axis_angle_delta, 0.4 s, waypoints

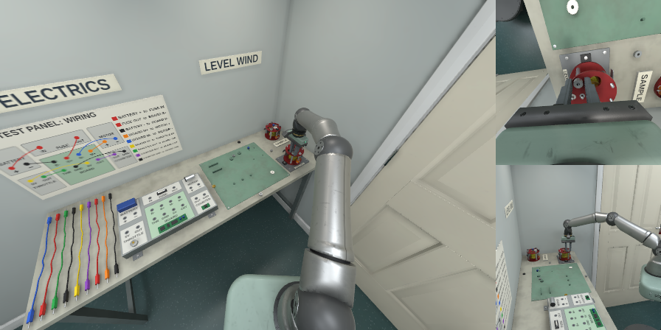R 737 -79 102, 0 0 -100, 84 54 0, 23. Head 2 45. Camera 14 153 719, 70 3 -71, 4 -100 0

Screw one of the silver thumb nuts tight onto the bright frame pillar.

position: 0.0 0.0 0.0; rotation: 0.00 0.00 -1.00 21.5; gripper: 0.0
